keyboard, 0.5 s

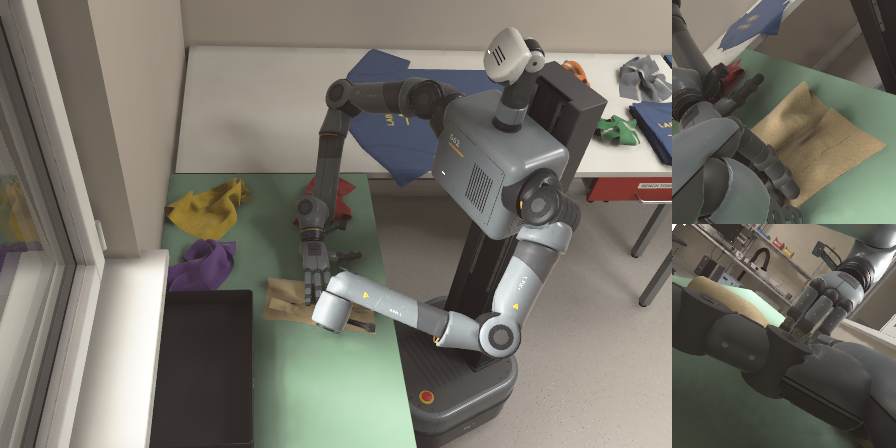R 66 1382 1086, 4 90 -43, 8 -43 -90, 96, tips 124 1 32, 33 142 97, 6 153 102, -22 144 97. L 108 1336 954, 0 100 2, -11 2 -99, 6, tips 17 -35 123, 24 -58 125, 6 -59 125, -14 -59 121. Base. Camera 2133, 6 72 70, 100 -8 0

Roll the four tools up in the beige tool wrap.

R> f11
